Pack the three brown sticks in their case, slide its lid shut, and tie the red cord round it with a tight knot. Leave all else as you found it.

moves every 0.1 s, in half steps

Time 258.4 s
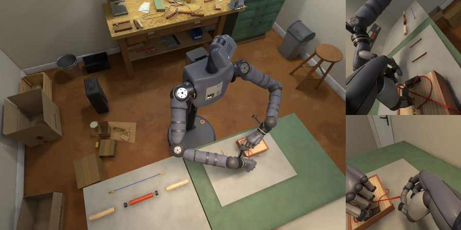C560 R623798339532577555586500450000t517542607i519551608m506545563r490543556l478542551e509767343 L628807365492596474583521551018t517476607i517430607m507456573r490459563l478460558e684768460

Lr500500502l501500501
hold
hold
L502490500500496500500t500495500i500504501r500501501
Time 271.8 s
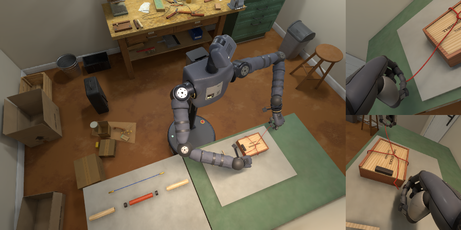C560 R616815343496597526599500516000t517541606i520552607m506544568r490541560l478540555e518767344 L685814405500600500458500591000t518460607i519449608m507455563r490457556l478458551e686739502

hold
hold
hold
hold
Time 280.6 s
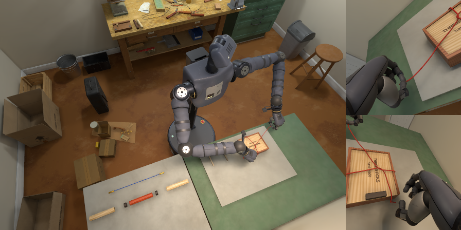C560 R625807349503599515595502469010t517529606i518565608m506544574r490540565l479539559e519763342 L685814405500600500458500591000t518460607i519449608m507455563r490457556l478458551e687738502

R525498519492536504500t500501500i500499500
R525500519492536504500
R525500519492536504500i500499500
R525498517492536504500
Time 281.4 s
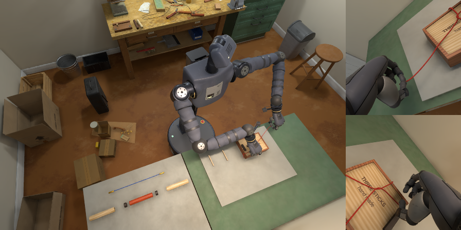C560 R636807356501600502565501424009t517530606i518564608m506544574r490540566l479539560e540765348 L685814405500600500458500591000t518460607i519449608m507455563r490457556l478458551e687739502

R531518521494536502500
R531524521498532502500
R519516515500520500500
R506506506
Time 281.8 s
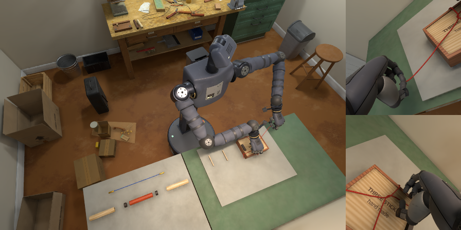C560 R641811360500600500549500413009t517530606i518564608m506544574r490540566l479539560e551768356 L685814405500600500458500591000t518460607i519449608m507455563r490457556l478458551e687739502

hold
R498500498
hold
hold
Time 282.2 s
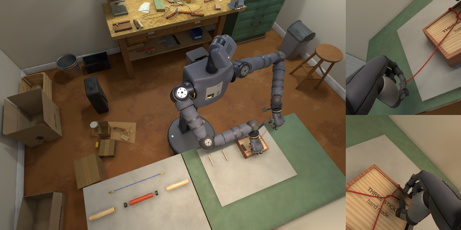C560 R641811360500600500549500413009t517530606i518564608m506544574r490540566l479539560e551768356 L685814405500600500458500591000t518460607i519449608m507455563r490457556l478458551e687739502

hold
hold
R496520496
R496538494
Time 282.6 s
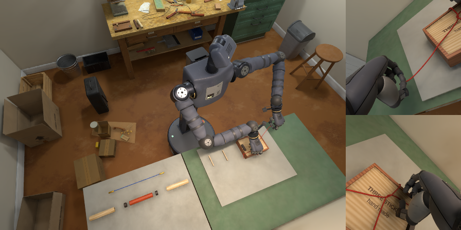C560 R641814359500600500549500413009t517530606i518564608m506544574r490540566l479539560e551768356 L685814405500600500458500591000t518460607i519449608m507455563r490457556l478458551e687739502

R496538496
R498526498
R498516500
R498514502t500504500i500497501
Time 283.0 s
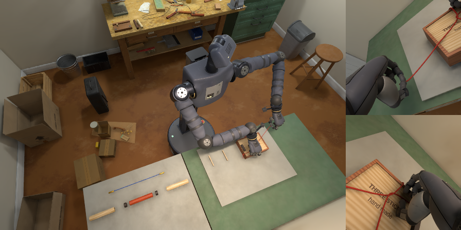C560 R640817359501600499549499413008t517530606i518563606m507544574r490540566l479539560e550771357 L684814405500600500458500591000t518460607i519449608m507455563r490457556l478458551e686738502

hold
Rt500504500
Rt500503500i500497502
Ri500497502
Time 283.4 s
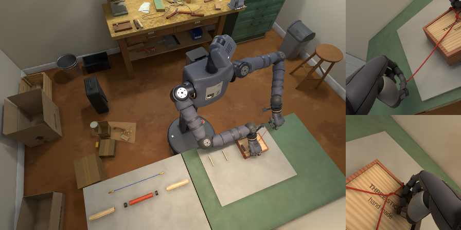C560 R641817358502600499549498413002t517535607i518559607m507544574r490540566l479539560e550771356 L684814405500600500458500591000t518460607i519449608m507455563r490457556l478458551e687739502

Rt500502500
Rt500502500i500496501
Rt500502500
Rt500503500i500496501
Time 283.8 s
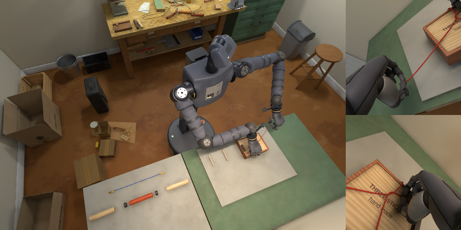C560 R641817358502600499549498413000t517537607i518557608m507544574r490540566l479539560e550771356 L684814405500600500458500591000t518460607i519449608m507455563r490457556l478458551e687739502

Ri500495500
Rt500504500
Rt500504500i501495500
Ri501495499
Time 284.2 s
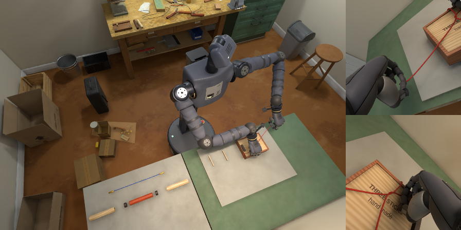C560 R641817358502600499549498413000t517541607i519555609m507544574r490540566l479539560e550771356 L684814405500600500458500591000t518460607i519449608m507455563r490457556l478458551e687739502

Rt500504500i501495499
Rt500504500i501494499
Rt500505500
Rt500504499
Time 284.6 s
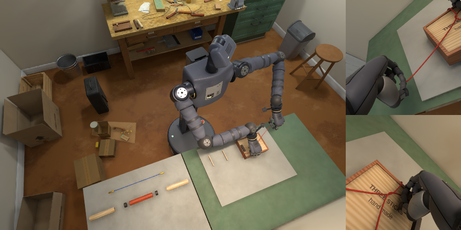C560 R641817358502600499549498413000t517543608i519555609m507544574r490540566l479539560e550771356 L684814405500600500458500591000t518460607i519449608m507455563r490457556l478458551e687739502

Rt501505496i501494496
Rt502513491i503486491m500500497r500500498l500500498
R496510504t504520485i505480486r500500497l501500497
R494504500t504521483i505479484m500500497 L502500500
R490502496m500500497r500500497l501501497e494492492 L502500502
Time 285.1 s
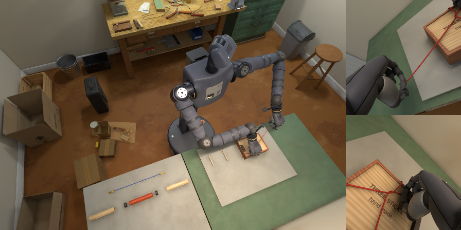C560 R640817358501600499549499413000t517544607i519555609m507544571r490540563l479539557e549771356 L685814405500600500458500591000t518460607i519449608m507455563r490457556l478458551e686739502

R488500492m500500497r500500497 L502500502
R490500492m500500497l500500498
Rm500500497r500500497l500500498 L502500500
Rm500500497l500500498
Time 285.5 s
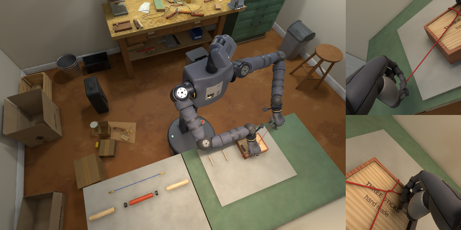C560 R638817357501600500549500413000t517544607i519555609m507544568r490540560l479540555e548770355 L685814405500600500458500591000t518460607i519449608m507455563r490457556l478458551e686738503

Rm500500497r500501497l500501498
Rm500500497l500501498
Rm500500497r500501498l500501498
Rm500501498r500501498
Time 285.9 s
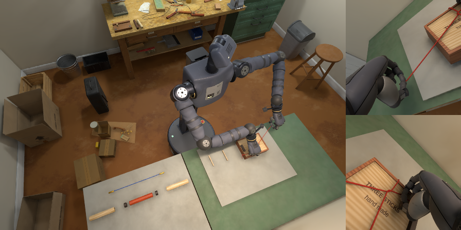C560 R638817357500600500549500413000t517544607i519555609m507544563r490541557l478541552e548770355 L685814405500600500458500591000t518460607i519449608m507455563r490457556l478458551e686738503

Rl500501499
Rr499501499 L500500502
R496500498r499502499 L502500504
R494498496 L504500504
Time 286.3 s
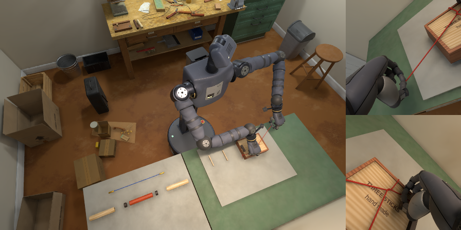C560 R638817357500600500549500413000t517544607i519555609m507545563r490542556l478542551e548770355 L685814405500600500458500591000t518459607i519449608m507455563r490457556l478458551e686738503

R492498496 L506500506
R492496494 L506500506
R492496494
R494498494 Li504519485
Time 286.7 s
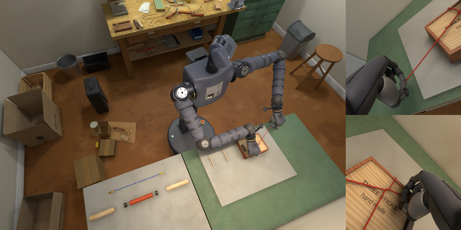C560 R637816356501600500550500413000t517544607i519555609m507545563r490543556l478542551e547769354 L686814406500600500458500591000t518459607i519449608m507455563r490457556l478458551e686737503

R494500494
Lt503480485
hold
hold
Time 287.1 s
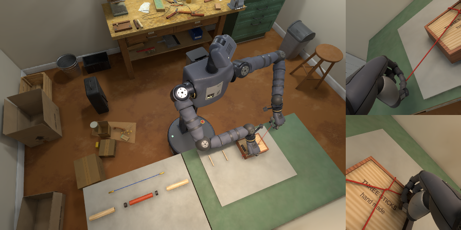C560 R637816356501600500550500413000t517544607i519555609m507545563r490543556l478542551e546769354 L686814406499600500458500591000t518459607i519449608m507455563r490457556l478458551e686737503

hold
hold
hold
hold
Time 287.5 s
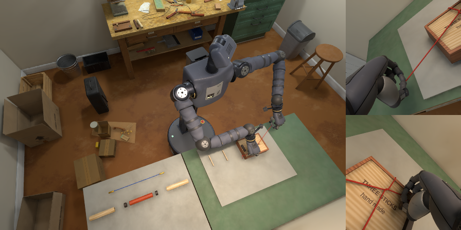C560 R637816356500600500550500413000t517544607i519555609m507545563r490543556l478542551e546769354 L686814406499600500458500591000t518459607i519449608m507455563r490457556l478458551e686737503

hold
hold
hold
hold
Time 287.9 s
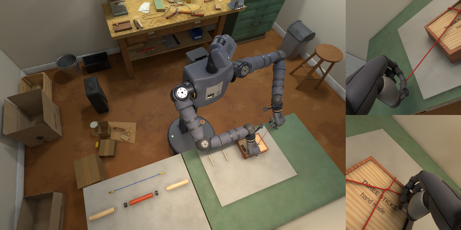C560 R637816356500600500550500413000t517544607i519555609m507545563r490543556l478542551e546769354 L686814406499600500458500591000t518459607i519449608m507455563r490457556l478458551e686737503

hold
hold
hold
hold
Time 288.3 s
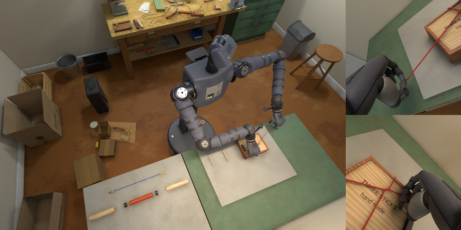C560 R637816356500600500550500413000t517544607i519555609m507545563r490543556l478542551e546769354 L686814406499600500458500591000t518459607i519449608m507455563r490457556l478458551e686737503

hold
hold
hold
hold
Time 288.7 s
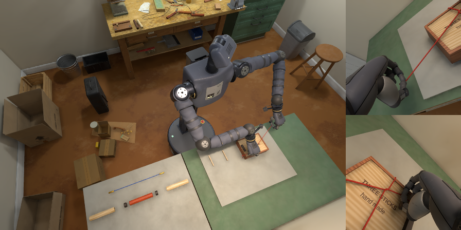C560 R637816356500600500550500413000t517544607i519555609m507545563r490543556l478542551e546769354 L686814406499600500458500591000t518459607i519449608m507455563r490457556l478458551e686737503

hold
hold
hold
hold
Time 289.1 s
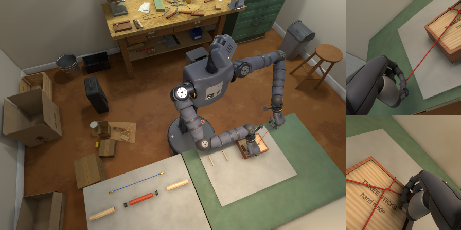C560 R637816356500600500550500413000t517544607i519555609m507545563r490543556l478542551e546769354 L686814406499600500458500591000t518459607i519449608m507455563r490457556l478458551e686737503

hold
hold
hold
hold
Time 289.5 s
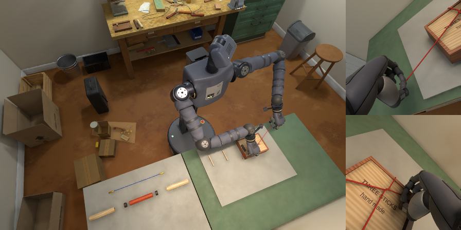C560 R637816356500600500550500413000t517544607i519555609m507545563r490543556l478542551e546769354 L686814406499600500458500591000t518459607i519449608m507455563r490457556l478458551e686737503

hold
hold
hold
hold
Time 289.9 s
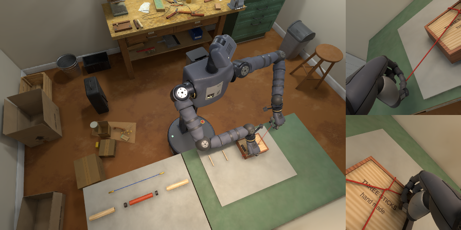C560 R637816356500600500550500413000t517544607i519555609m507545563r490543556l478542551e546769354 L686814406499600500458500591000t518459607i519449608m507455563r490457556l478458551e686737503

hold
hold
R500498496 L502500502
R502498498 L498502498
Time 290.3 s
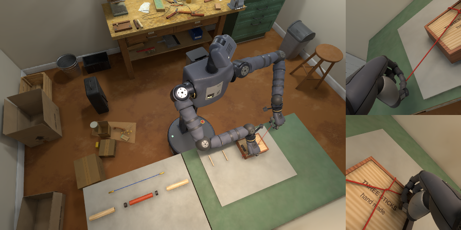C560 R637816356500600500549500413000t517544607i519555609m507545563r490543556l478542551e546769354 L686814406500600500458500591000t518459607i519449608m507455563r490457556l478458551e686737503

R502496500 L496502496
R504496502t504520484i505479485 L496502496i504518486
Rt502513489i503486489m500499502r500499502l500499501 Lt502488491i502510491m500501503r500501502l500501501
Rt501497497i501500496m500499506r500498506l501499503 Lt500503498i499494498m500502507r500502506l501501503
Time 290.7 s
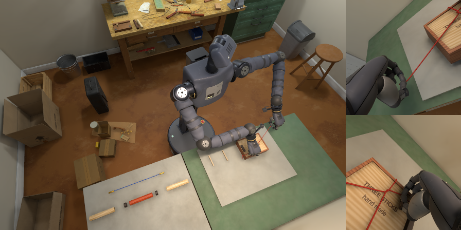C560 R638816356500600500549500413000t517544607i519555609m507545563r490543556l478542551e547769354 L685815405500600500458500591000t518459607i519449608m507455563r490457556l478458551e686738502

Rt500485499i499510498m500498508r500499506l501498507 Lt499514499i497482500m500501507r500503507l501503506
Rt500482501i498513499m500499508r500498508l501498506 Lt499517501i497480501m500500506r500501508l501502507
Rm499500506 Lm500499504
Rt500494501i499505501l500499502 Li499495500m499500505
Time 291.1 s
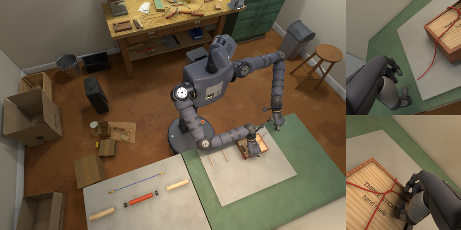C560 R638816356500600500549500413014t518527607i517567607m506543573r490540565l479539558e547769354 L685815405500600500458500591018t517475607i517429608m507456572r490460565l479461559e686738502

Rt500499499l500500502 Lt500502500l500500501
Rt500501499i500499500m500500501 Ll500500501
hold
hold
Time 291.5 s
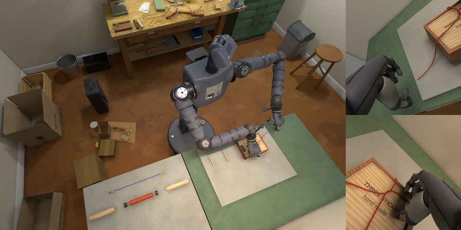C560 R638816356500600500549500413013t518527606i517567608m506543574r490540566l478539560e547769354 L685815405500600500458500591019t517477607i517429608m506456575r490459566l478461560e686738502

hold
hold
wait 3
R500496500 L500494500
R498474500500498500500 L498474500500504500500
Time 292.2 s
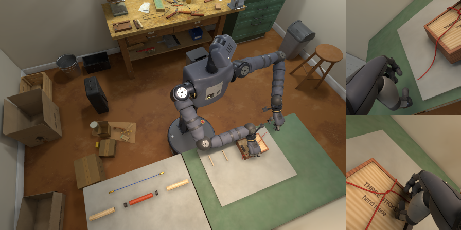C560 R638815357500600500549500413013t518527606i517567608m506543574r490540566l478539560e547769354 L685814405500600500459500591019t517477607i517429608m506456575r490459566l478461560e686738502

R492450498500496500500 L498452502498510500500
R472440493500484496500 L498448506494520498500
R454442490500472494500 L496454508492528498500
R443446486500466492500e420474455 L494460506492534500500
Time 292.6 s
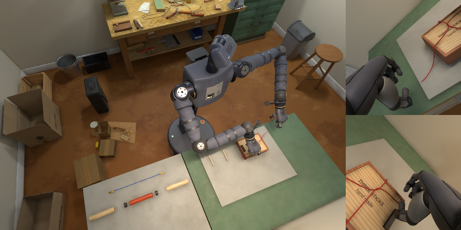C560 R631802355504600500562498421013t518527606i517567608m506543574r490540566l478539560e540765348 L685804406500600496474504597019t517477607i517429608m506456575r490459566l478461560e685730507

R443450484500464492500e414472459 L496464506492534500500
R443452484502464492500 L498466508492534500500
R443452484502466492500 L500466508490534498500
R443452484500466492500 L500466508490534498500e489482516
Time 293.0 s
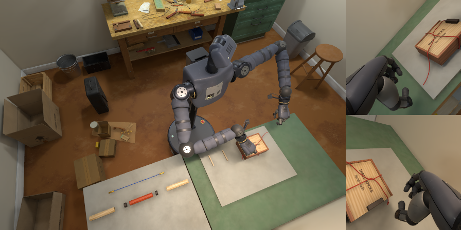C560 R620793352509600501578494438013t518527606i517567608m506543574r490540566l478539560e520760341 L684797407499599490497510599019t517477607i517429608m506456575r490459566l478461560e682722510

R447454486500466492500 L498466508492534500500e491492516
R468472491502478496500 L498466506492536500500
L496468506492534500500
L498480504494520500500
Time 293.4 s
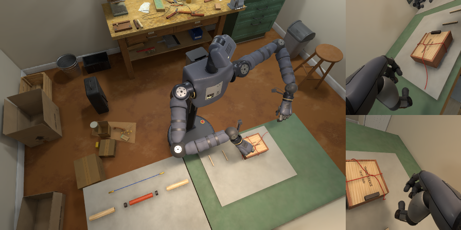C560 R613787350512599503587491451013t518527606i517567608m506543574r490540566l478539560e509756339 L684789409496599484523517596019t517477607i517429608m506456575r490459566l478461560e681721513

hold
L500500500500502500500
hold
hold
